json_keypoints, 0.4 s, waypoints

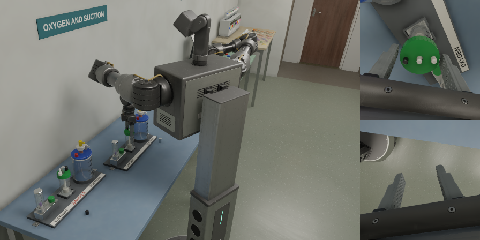R 358 -399 284, 0 0 -100, 75 -66 0, 52. L 514 48 137, 0 0 -100, -96 27 0, 68. Base. Camera -844 939 1052, 65 -61 -46, -67 -74 6
{"right": {"points": [359.0, -398.8, 403.8, 331.5, -374.9, 283.9, 385.5, -422.8, 283.7]}, "left": {"points": [514.3, 48.1, 256.5, 471.8, 59.4, 136.5, 556.5, 36.0, 136.5]}, "base": [0.0, 0.0, 0.000]}

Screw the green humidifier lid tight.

{"right": {"points": [359.0, -399.0, 403.6, 331.5, -375.2, 283.7, 385.5, -423.1, 283.5]}, "left": {"points": [514.6, 47.9, 256.5, 477.0, 25.0, 136.5, 552.5, 70.0, 136.4]}}
